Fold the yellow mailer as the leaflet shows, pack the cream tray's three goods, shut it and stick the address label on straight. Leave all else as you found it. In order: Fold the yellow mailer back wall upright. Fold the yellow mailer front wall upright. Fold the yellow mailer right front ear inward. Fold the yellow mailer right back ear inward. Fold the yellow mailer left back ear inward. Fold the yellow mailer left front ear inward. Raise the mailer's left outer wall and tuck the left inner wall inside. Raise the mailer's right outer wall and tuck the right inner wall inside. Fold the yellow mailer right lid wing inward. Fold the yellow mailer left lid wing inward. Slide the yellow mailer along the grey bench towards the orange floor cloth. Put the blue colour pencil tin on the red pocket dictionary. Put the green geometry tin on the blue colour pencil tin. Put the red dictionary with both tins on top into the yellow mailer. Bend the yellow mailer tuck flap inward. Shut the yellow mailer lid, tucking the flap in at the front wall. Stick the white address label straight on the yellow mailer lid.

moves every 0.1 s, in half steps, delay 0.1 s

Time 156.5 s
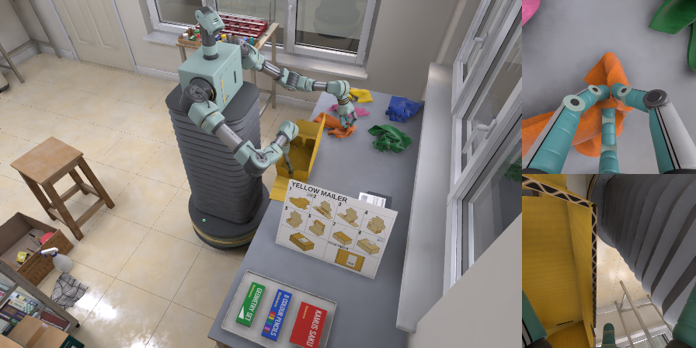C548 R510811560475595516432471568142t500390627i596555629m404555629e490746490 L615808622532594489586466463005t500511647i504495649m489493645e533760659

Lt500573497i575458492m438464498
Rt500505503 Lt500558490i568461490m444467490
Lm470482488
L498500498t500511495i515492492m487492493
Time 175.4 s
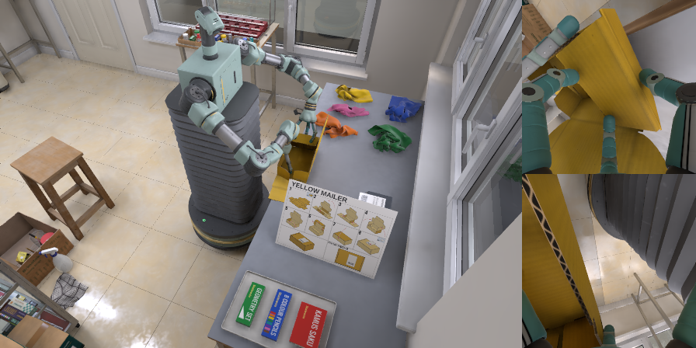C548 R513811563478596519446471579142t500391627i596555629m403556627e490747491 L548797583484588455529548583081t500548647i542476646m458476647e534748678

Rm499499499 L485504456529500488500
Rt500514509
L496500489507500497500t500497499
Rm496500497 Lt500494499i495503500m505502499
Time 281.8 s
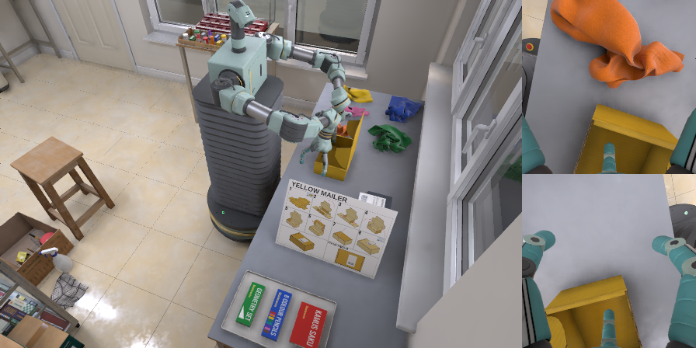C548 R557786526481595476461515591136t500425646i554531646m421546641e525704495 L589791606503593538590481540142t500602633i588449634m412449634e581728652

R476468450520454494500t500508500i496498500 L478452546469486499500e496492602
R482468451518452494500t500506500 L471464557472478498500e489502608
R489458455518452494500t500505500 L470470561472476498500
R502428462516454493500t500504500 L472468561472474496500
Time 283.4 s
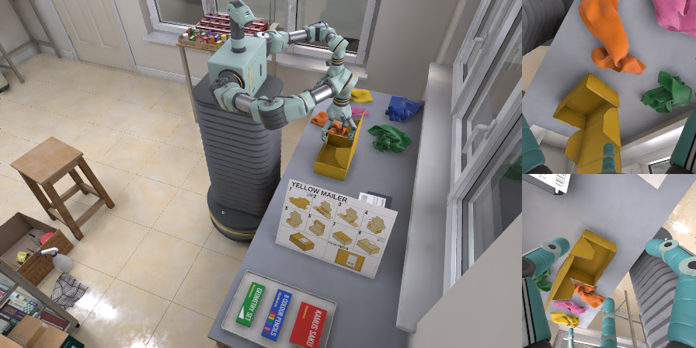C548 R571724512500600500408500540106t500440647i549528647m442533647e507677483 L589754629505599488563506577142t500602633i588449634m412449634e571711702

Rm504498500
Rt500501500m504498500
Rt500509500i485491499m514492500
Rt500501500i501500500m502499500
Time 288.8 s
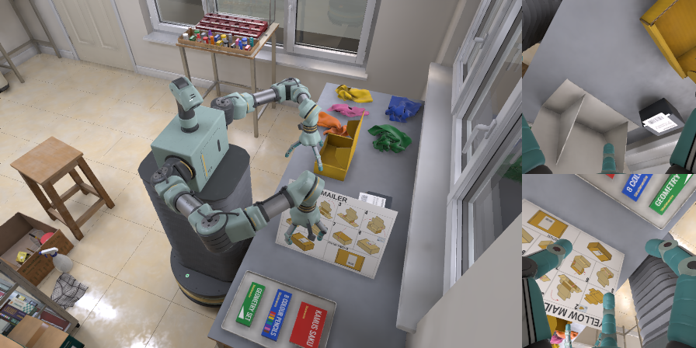C548 R530738402500600502407500537097t500443647i549528647m451528647e466693376 L548771520506599487561507579142t500602633i588449634m412449634e528729595

B500479500
B500488500
hold
hold
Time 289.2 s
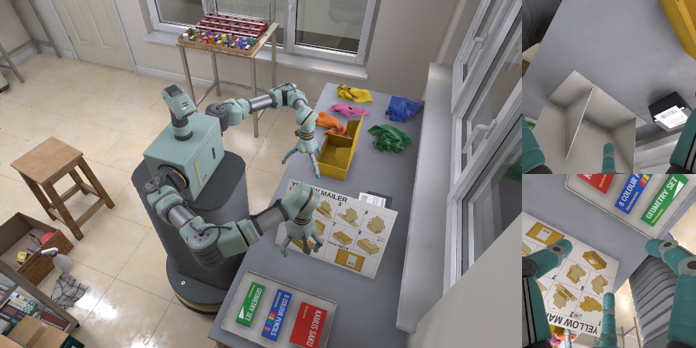C548 R527738393500600502407500537097t500443647i549528647m451528647e463693367 L544771511506599487561507579142t500602633i588449634m412449634e524729586

hold
hold
hold
hold
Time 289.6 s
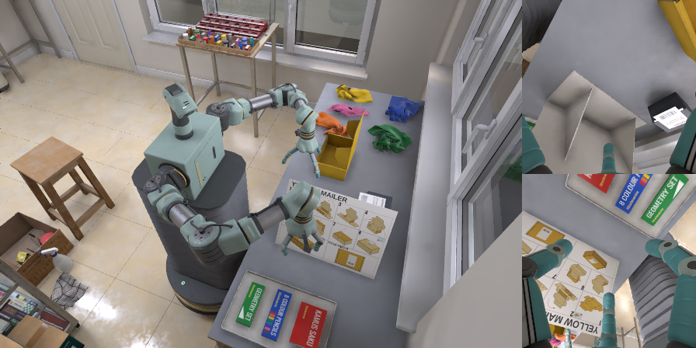C548 R528738394500600501407500537097t500443647i549528647m451528647e463693367 L545771512505599486561508579142t500602633i588449634m412449634e524729586

hold
hold
hold
R490518492
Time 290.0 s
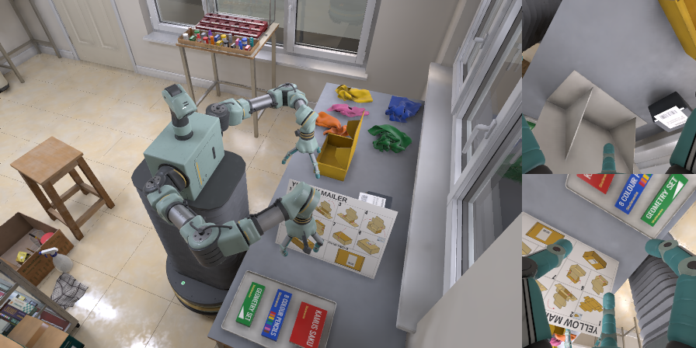C548 R527738393500600502407500537097t500443647i549528647m451528647e463693367 L545771511506599486561508579142t500602633i588449634m412449634e524729585

R482544478
R470580461
R460604448500498500500
R456620441
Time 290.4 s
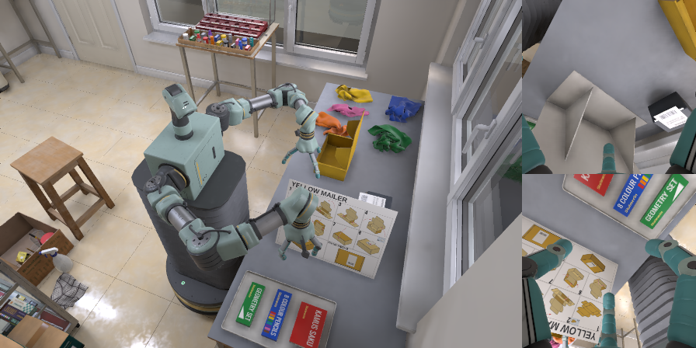C548 R526744391500600501407500537097t500443647i549528647m451528647e461697364 L545771511506599486561508579142t500602633i588449634m412449634e524729585

R454624441498498500500
R454624441
R453624443
R454624441
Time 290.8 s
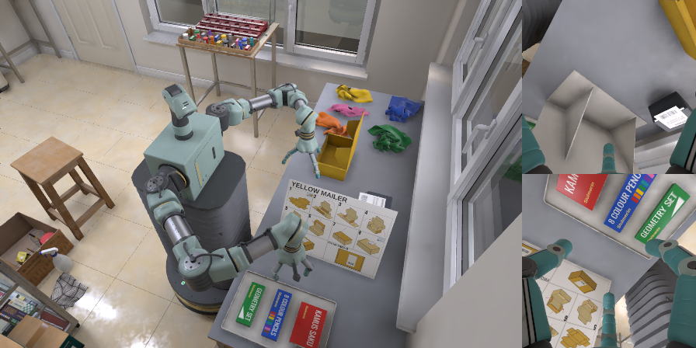C548 R519763382500600501407500536097t500443647i549528647m451528647e454711355 L545771511506599486561508579142t500602633i588449634m412449634e524729585

R454624441500498500500
R454626441
R454624441498498500500
R460604450
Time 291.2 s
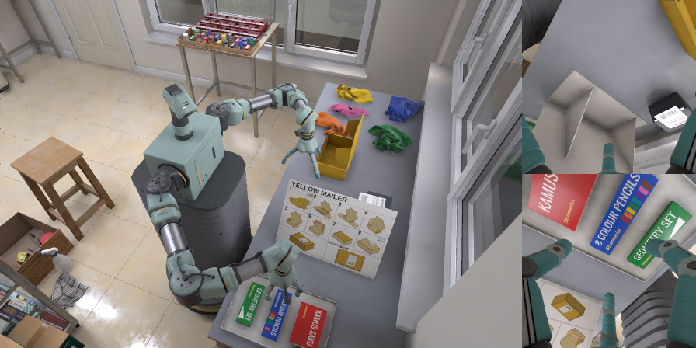C548 R513782373500600501407500536097t500443647i549528647m451528647e445724350 L545771511506599486561508579142t500602633i588449634m412449634e524729585

R469576463498498500500
R482544480
hold
hold
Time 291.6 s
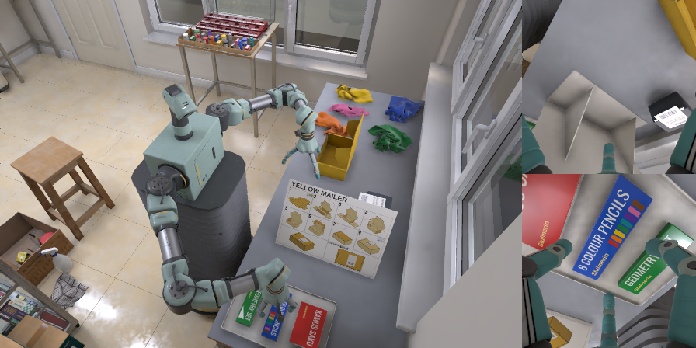C548 R508797366500600500406500535097t500443647i549528647m451528647e439732349 L545771511506599486561508579142t500602633i588449634m412449634e524729585

hold
hold
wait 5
R497520505
R494544507500502500500
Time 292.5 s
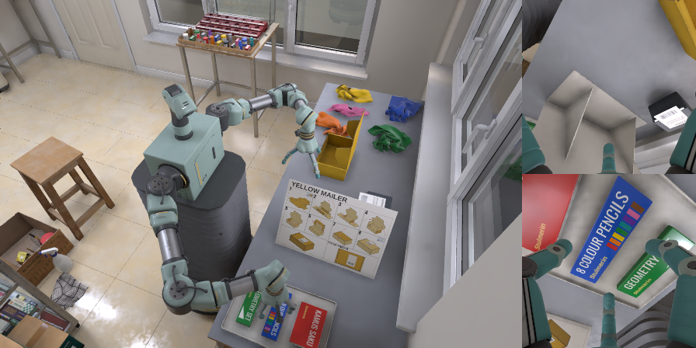C548 R507798365500600500406500535097t500443647i549528647m451528647e439733349 L545771511506599486561508579142t500602633i588449634m412449634e524729585

R494568509
R495574505
R497570503
R498558502
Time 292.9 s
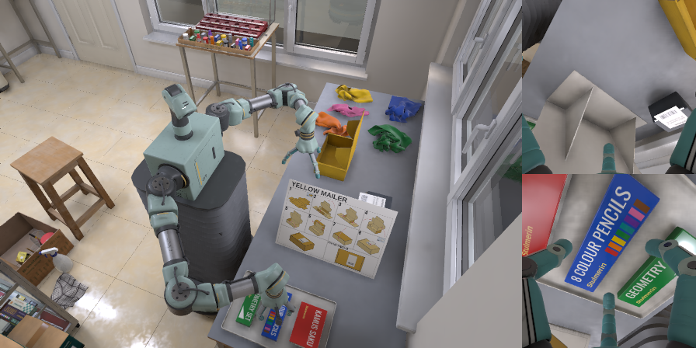C548 R507806366500600500407500536097t500443647i549528647m451528647e439737349 L545771511506599486561508579142t500602633i588449634m412449634e524729585

R498538502
hold
hold
R498502500
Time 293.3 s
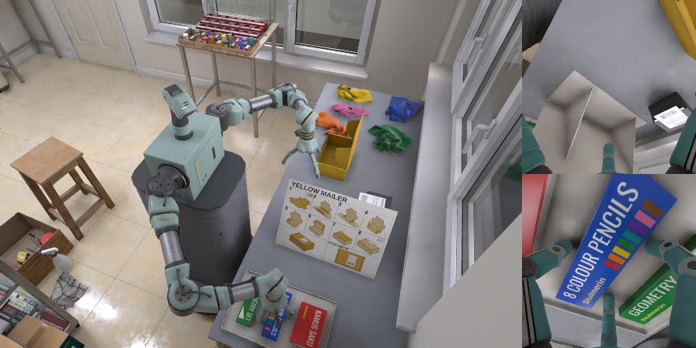C548 R507814366500600500407500536097t500443647i549528647m451528647e439742350 L545771511506599486561508579142t500602633i588449634m412449634e524729585

hold
Rm499500500
Rt500505500i496498500m503498500
R496500501t500513500i490494500m510494500
R498498502t500511500i489494500
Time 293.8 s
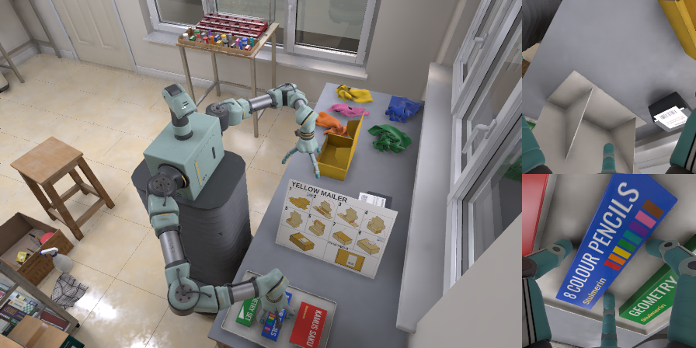C548 R507814366500600500407500536096t500444647i549528646m451528647e439742350 L545771511506599486561508579142t500602633i588449634m412449634e524729585

Rt500509499i490494500m510494500
R498498500t500502499i496498500m504497500
Rt500506499i493495499m508495499
Rt500511498i487492498m513491498
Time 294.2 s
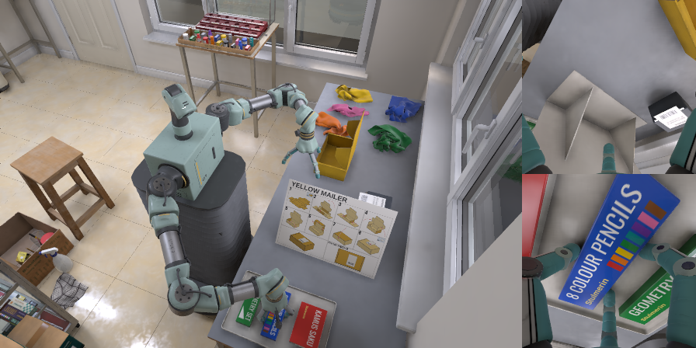C548 R507814366500600500407500536079t500453647i541524647m458525647e439742350 L545771511506599486561508579142t500602633i588449634m412449634e524729585

Ri488492498m512492498
Rt500516498i488490498m511491498
R498492502t500516497i492490498m509491498
R496470501t500515498i493490498m507490498
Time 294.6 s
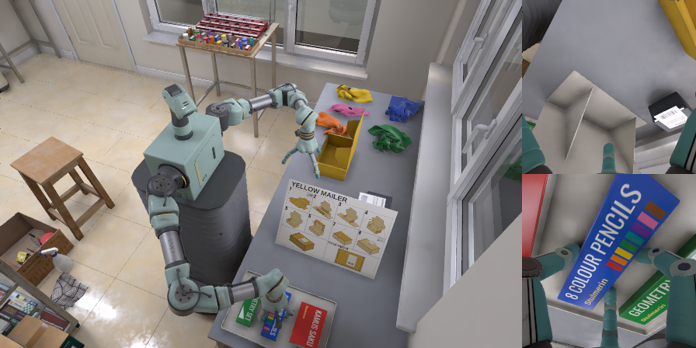C548 R507814366500600500407500536070t500454646i534523646m465523646e439742350 L545771511506599486561508579142t500602633i588449634m412449634e524729585

R496444501i494489498
R500428500
R511430496i495488498m506489498
R538450486
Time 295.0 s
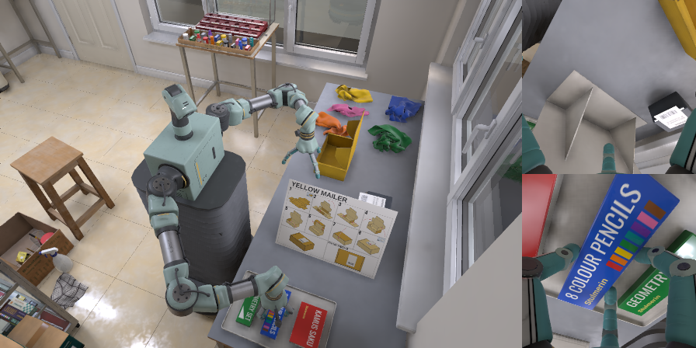C548 R507808366500600500407500536070t500454647i534522646m466523646e439739349 L545771511506599486561508579142t500602633i588449634m412449634e524729585

R567470474m504488498e565486522
R598486462
R616492456
R623494453i496488498m504489498
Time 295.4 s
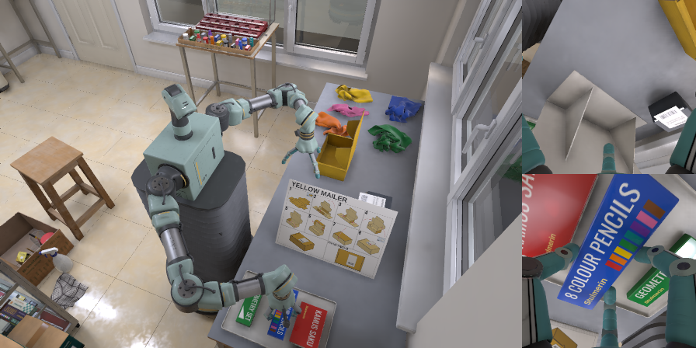C548 R515802363500600500407500536070t500453647i535521646m465522646e446736352 L545771511506599486561508579142t500602633i588449634m412449634e524730585

R614496457
R583510469i497488498m503489498
R549524482
R518538492
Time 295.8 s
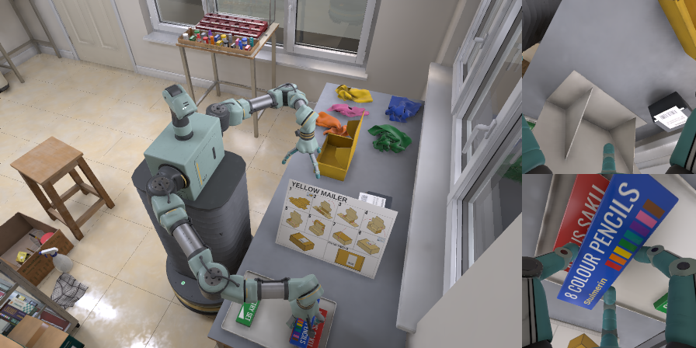C548 R533802356500600501407499536070t500452647i535521646m465521646e463737362 L545771511506599486561508579142t500602633i588449634m412449634e524729585

R503542497
R498532500
hold
hold
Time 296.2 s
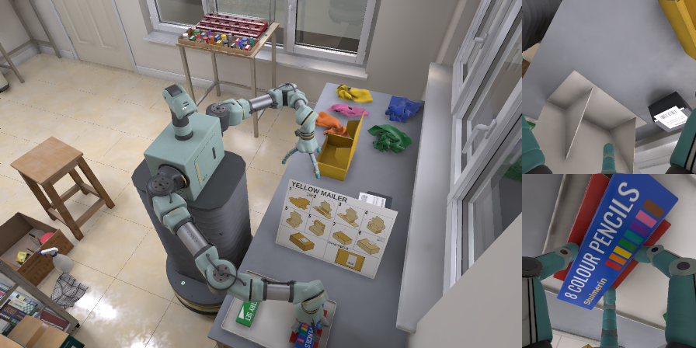C548 R536808355500600500407500536070t500452647i535521646m465521646e466740365 L545771511506599486561508579142t500602633i588449634m412449634e524729585

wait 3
Rt500512498i496494499m502492499
Rt500504500i499497500m501497500
Rt500499500i501500500m499500500
Rt500498500i502501500m498501500
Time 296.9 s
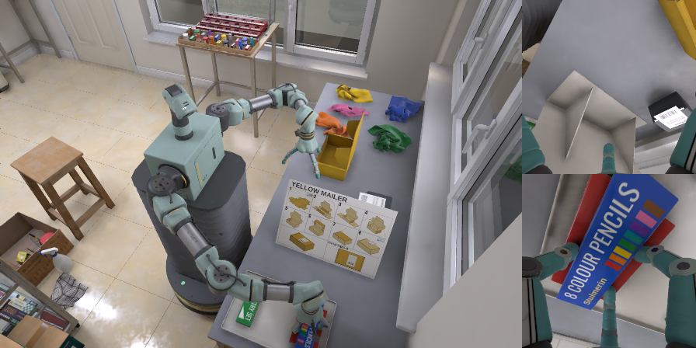C548 R536809355500600500407500536071t500451647i535521646m465521646e466741365 L545771511506599486561508579142t500602633i588449634m412449634e524729585

Rt500497500i504501500m497502500
Rt500497500i505502500m496502500
Rt500491499i512506500m488506500
Rt500494499
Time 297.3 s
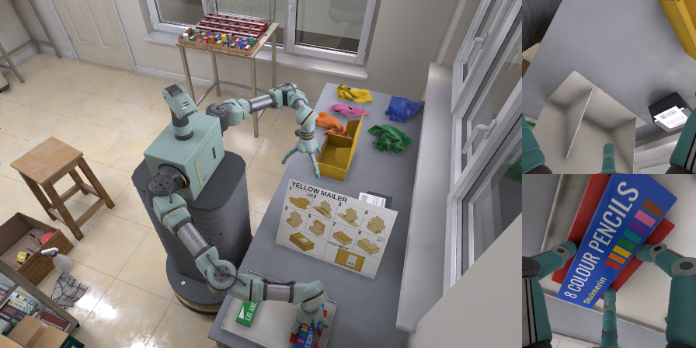C548 R536809355500600500407500536079t500448647i539523646m462523646e466741365 L545771511506599486561508579142t500602633i588449634m412449634e524729585

Rt500498499m492504500
Rt500502500m497501500
R498500502
R498504502
R498502502
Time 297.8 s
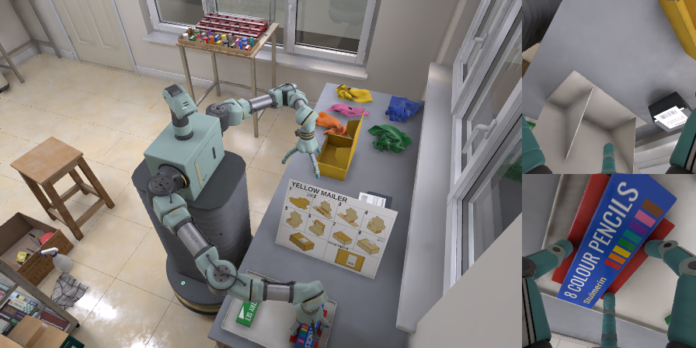C548 R536809355500600500407500536095t500444646i548528646m452528646e466741365 L545771511506599486561508579142t500602633i588449634m412449634e524729585

R498474502
R498442500
R496422499
R489424504
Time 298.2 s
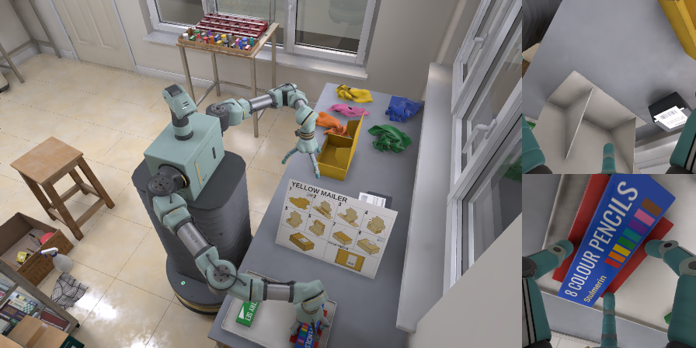C548 R536807355500600500407500536095t500445646i548528646m452528646e466740365 L545771511506599486561508579142t500602633i588449634m412449634e524729585

R464450515e469472473
R438472523e446478457
R404490536e412490444
R381496546e394494440
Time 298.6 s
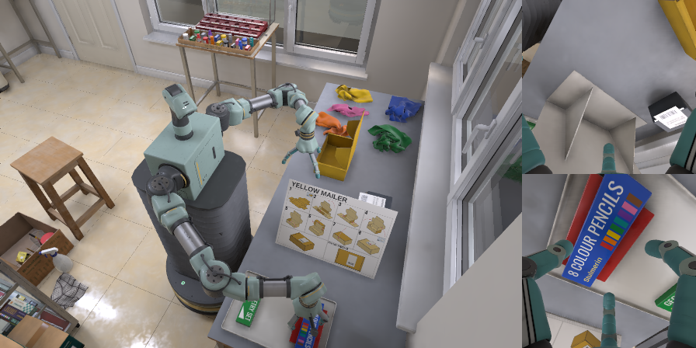C548 R532798357500600500407500536095t500445646i548528646m452528646e461734360 L545771511506599486561508579142t500602633i588449634m412449634e524729585

R368498551e390494443
R366498552
R366498552
R368498553
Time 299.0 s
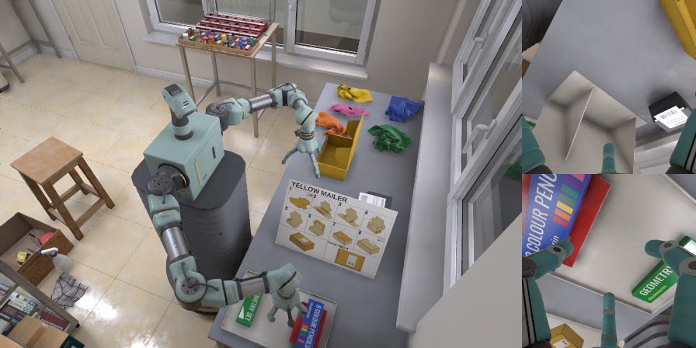C548 R514798363501600499407501536095t500445646i548528646m452528646e444733351 L545771511506599486561508579142t500602633i588449634m412449634e524729585

R366498552
R366498552
R384498544
R410498536
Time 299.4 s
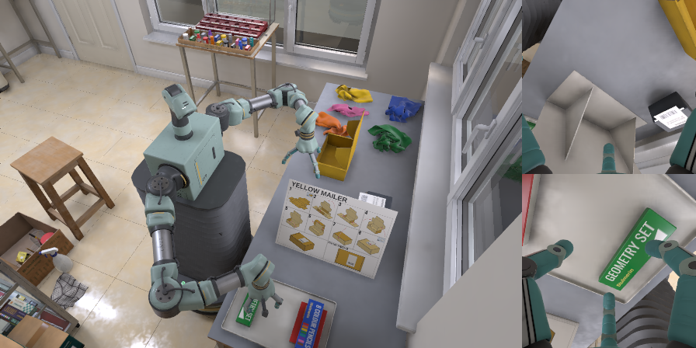C548 R494798371501600500407501536095t500445646i548528646m452528646e428732345 L545771511506599486561508579142t500602633i588449634m412449634e524729585

R446498523
R473498512
hold
hold
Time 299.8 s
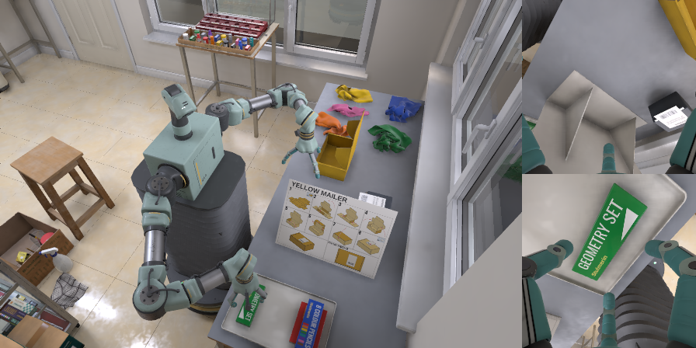C548 R482798375500600500407500536095t500445646i548528646m452528646e419731344 L545771511506599486561508579142t500602633i588449634m412449634e524729585

hold
hold
R498518502
R500542502
R500562502
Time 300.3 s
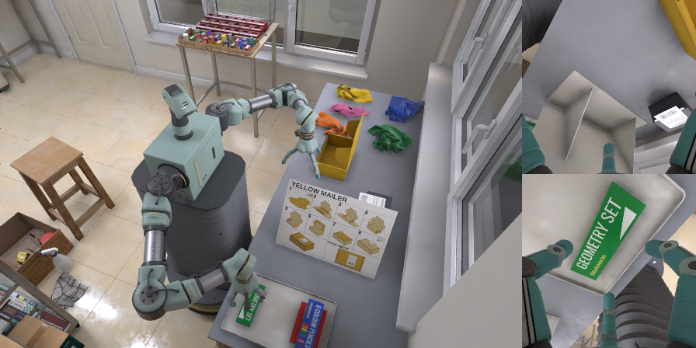C548 R482798375500600500407500536095t500445646i548528646m452528646e419731344 L545771511506599486561508579142t500602633i588449634m412449634e524729585

R500570500
R498564500
R498556502
R498536502
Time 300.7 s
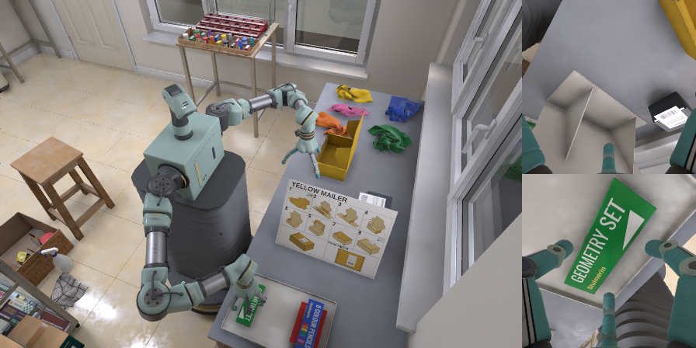C548 R482809375500600500407500536095t500445646i548528646m452528646e420736345 L545771511506599486561508579142t500602633i588449634m412449634e524729585

hold
hold
hold
hold
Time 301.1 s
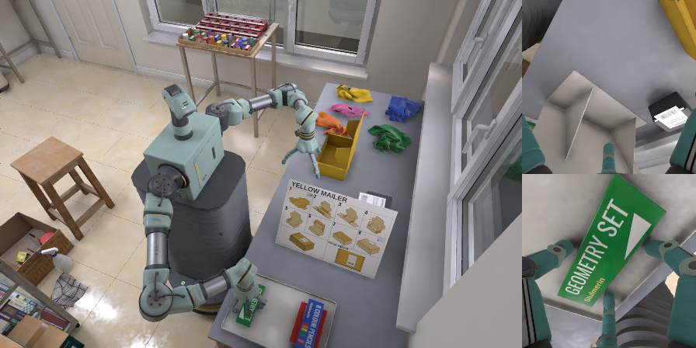C548 R482813375500600500407500536095t500445646i548528646m452528646e420738345 L545771511506599486561508579142t500602633i588449634m412449634e524729585

Rt500505500i496497500m504497500
Rt500513500i489493500m511494500
Rm511494500
Rt500501500i498499500m502499500
Rt500504499i494496499m506496499
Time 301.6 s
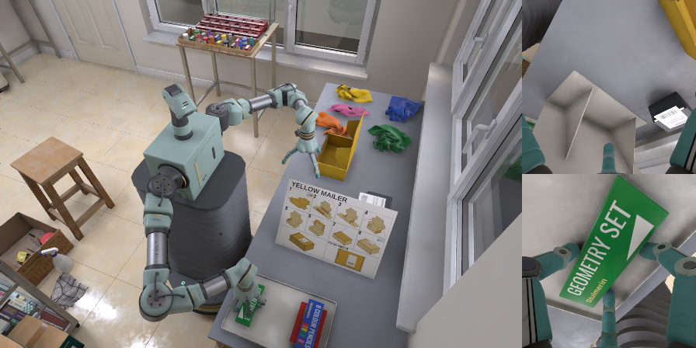C548 R482813375500600500407500536077t500454647i540523646m460524646e420738345 L545771511506599486561508579142t500602633i588449634m412449634e524729585

Rt500509498i489493498m510493498
Rt500512499i486492498m514491498
Ri490493498m510493498
Rt500516498i491491498m510491498
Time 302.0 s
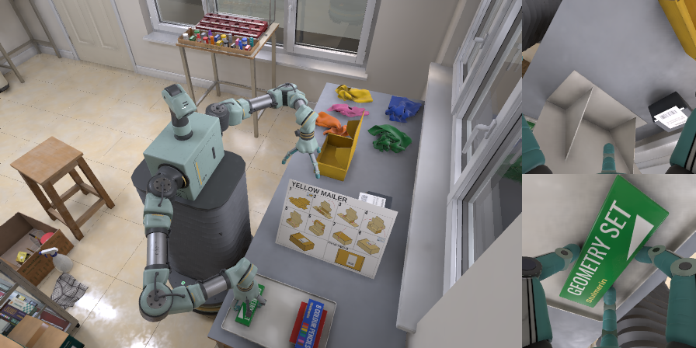C548 R482813375500600500407500536068t500454646i534522645m466522646e420738345 L545771511506599486561508579142t500602633i588449634m412449634e524729585

Rt500516497m507491498
Rt500514497i493490498m507490498
hold
Ri495490498m505490498
R498494502
R498472502t500514498i495489498m505489498
R498446502
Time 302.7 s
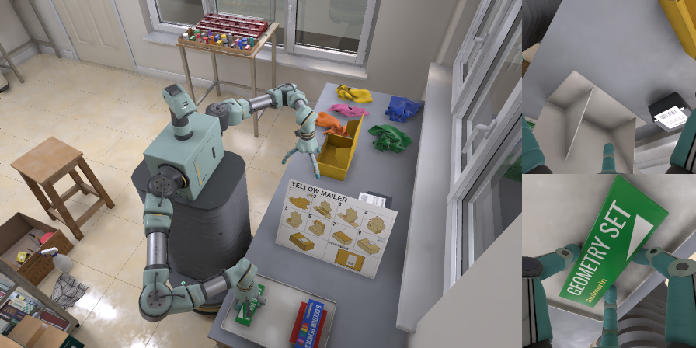C548 R482813375500600500407500536065t500454646i532521645m468521646e420738345 L545771511506599486561508579142t500602633i588449634m412449634e524729585

R500424500
R502414498i496489498m504489498
R515428495
R536446487
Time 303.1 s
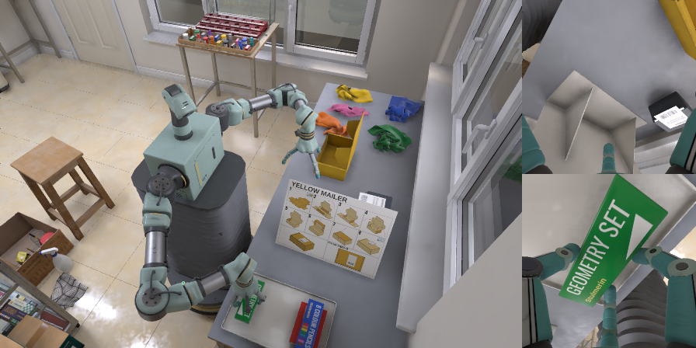C548 R482803375500600500407500536065t500453647i532520645m468520646e420734344 L545771511506599486561508579142t500602633i588449634m412449634e524729585

R569472474
R598486462i497489498m503489498
R616496456
R623498453
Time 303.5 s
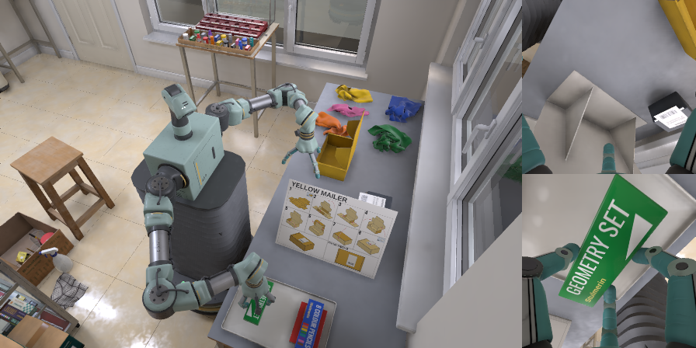C548 R493798371500600500407500536066t500453647i532520645m468520646e426732345 L545771511506599486561507579142t500602633i588449634m412449634e524729585

R623496453
R623496453
R625494452e613506547
R625496452e621504557
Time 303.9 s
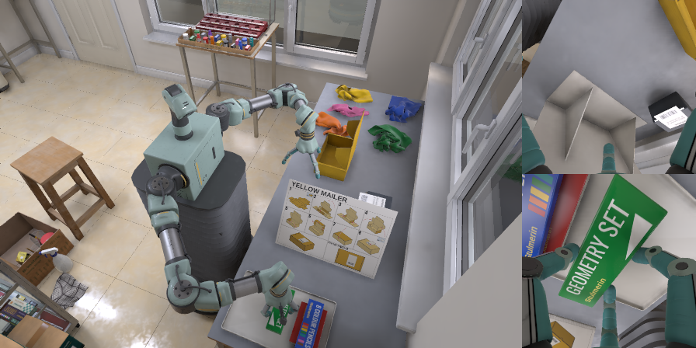C548 R513798364499600501407499536066t500453647i533519645m468520646e441734350 L545771511506599486561508579142t500602633i588449634m412449634e524729585

R623496453e625500566
R611498459e617504573
R581510469
R547522482
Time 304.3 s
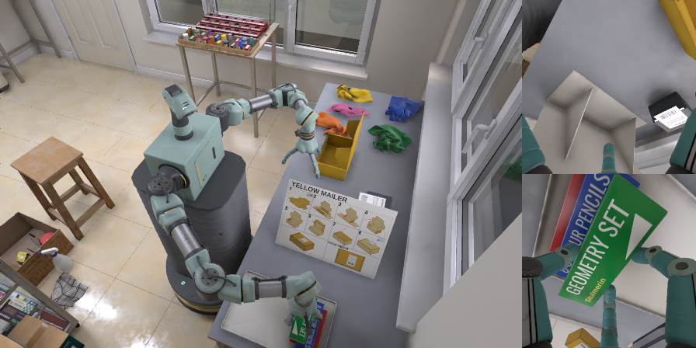C548 R532799357499600501407499536066t500453647i533519645m468520646e459734359 L545771511506599486561508579142t500602633i588449634m412449634e524729585

R518538492
R503542497
R496532499
R496518501
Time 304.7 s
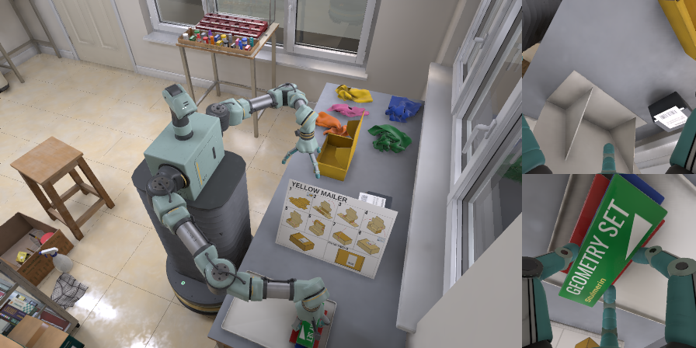C548 R536804355500600500407500536066t500453647i533519645m468520646e466737364 L545771511506599486561508579142t500602633i588449634m412449634e524729586

hold
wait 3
Rt500512498i497494499m503494499
Rt500504500i499497500m501497500
Rt500499500i501500500m499500500
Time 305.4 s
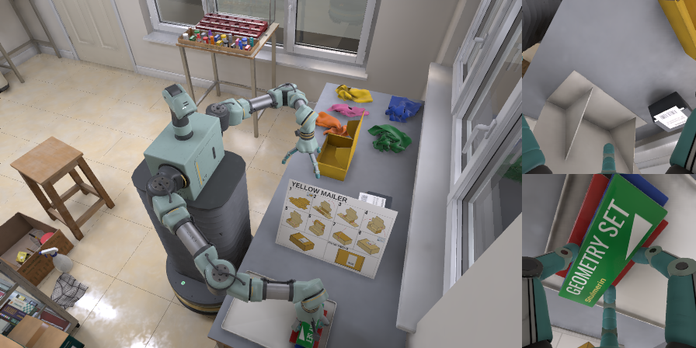C548 R536806355500600500407500536066t500453647i533520645m468520646e466739364 L545771511506599486561508579142t500602633i588449634m412449634e524729585

Rt500498500i502501500m498501500
Rt500497500i503501500m497501500
Rt500496500i504502500m496502500
Rt500488499i516508500m484508500
Rt500482500i521511501m478511501
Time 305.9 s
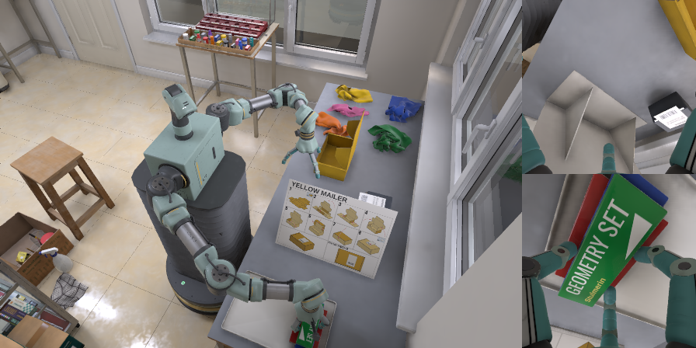C548 R536806355500600500407500536074t500448647i536522646m465522646e466739364 L545771511506599486561508579142t500602633i588449634m412449634e524729585

Rt500477500i525514501m474514501
Rt500477499i525514500m475514500
Rt500482497i520511498m480511498
Rt500491498
